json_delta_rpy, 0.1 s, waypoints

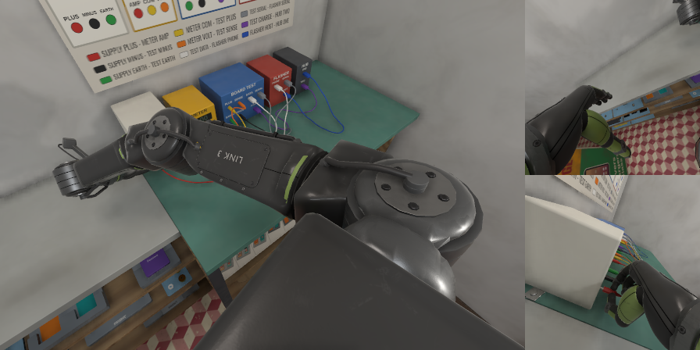R 610 -227 36, 24 -42 -88, -20 -90 37, 0, tips 18 36 106, 19 55 108, 6 45 63, -10 44 55, -22 42 51. L 332 328 258, 0 0 -100, -100 0 0, 96, tips 15 12 123, 21 -106 124, 4 -106 125, -13 -107 122, -28 -104 102. Base. Head -50 51. Camera 70 -55 571, 40 -48 -78, -77 -64 0

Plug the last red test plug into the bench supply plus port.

{"right": {"position": {"x": 7.1, "y": -2.5, "z": 1.2}, "rotation": {"roll": -0.4, "pitch": -0.9, "yaw": 0.1}, "thumb": {"thumb_x": 3.9, "thumb_y": 19.8, "thumb_z": -13.0}, "index": {"index_x": 3.8, "index_y": -18.0, "index_z": -13.2}, "middle": {"middle_x": 0.0, "middle_y": 0.0, "middle_z": 0.1}, "ring": {"ring_x": -0.6, "ring_y": -0.2, "ring_z": 0.2}, "little": {"little_x": -0.2, "little_y": -0.1, "little_z": 0.3}}, "left": {"position": {"x": 0.3, "y": -0.3, "z": -0.1}, "rotation": {"roll": 0.3, "pitch": 0.0, "yaw": 0.0}}, "base": {"forward": 0.0, "left": -0.3, "turn_left": 0.0}, "head": {"pan": 0.5, "tilt": -0.1}}
